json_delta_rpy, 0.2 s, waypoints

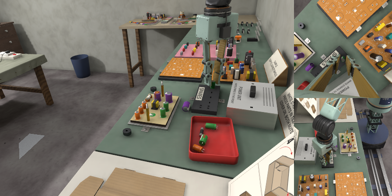R 807 -629 56, -1 0 -100, 62 -78 -1, 27. Camera -7 -660 417, 82 32 -48, 32 -94 -9

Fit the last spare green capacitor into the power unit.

{"arm": {"position": {"x": 0.0, "y": 0.6, "z": -0.9}}}
